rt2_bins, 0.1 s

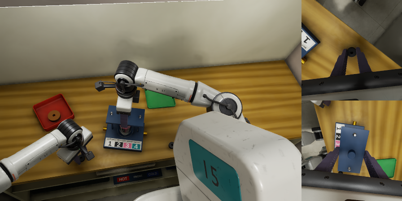R 478 108 165, 0 -1 -100, 96 -27 0, 75. L 387 300 17, 0 0 -100, -71 71 0, 27. Camera 43 187 990, 50 -19 -85, -19 -98 11

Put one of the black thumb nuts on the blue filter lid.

0 128 128 127 128 128 128 124 128 128 128 128 128 128 255
